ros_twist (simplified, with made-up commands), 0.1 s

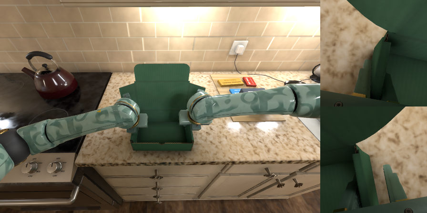R 487 -127 38, 42 -1 -91, 0 -100 1, 32. L 491 101 22, 46 -2 -89, -2 -100 2, 9. Base. Head 0 46. Camera 129 0 511, 70 0 -72, 0 -100 0

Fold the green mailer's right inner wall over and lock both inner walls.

right_twist: {linear: {x: 0.000, y: 0.000, z: 0.000}, angular: {x: 0.00, y: 0.00, z: 0.00}}
right_gripper: {position: 0.032}
left_twist: {linear: {x: 0.000, y: 0.000, z: 0.000}, angular: {x: 0.00, y: 0.00, z: 0.00}}
left_gripper: {position: 0.008}
cmd_vel: {linear: {x: 0.000, y: 0.000}, angular: {z: 0.00}}
head: {pan: 0.00, tilt: 0.00}
